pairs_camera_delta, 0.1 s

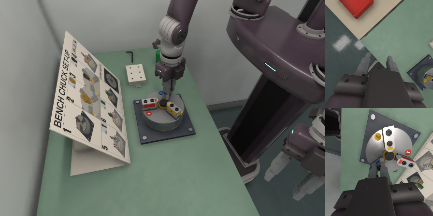R 23 -72 698, -3 64 77, -73 51 -45, 12. L 252 154 396, -26 80 55, -78 -51 37, 48. Base. Camera 624, 4 -63 -77

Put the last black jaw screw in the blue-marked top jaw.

R: position x=+0 y=+4 z=+4 rotation rx=+0.1 ry=+0.0 rz=+0.0 grip=-12 | L: position x=+0 y=+0 z=+0 | base forward=+0 left=+0 turn_left=+0.0
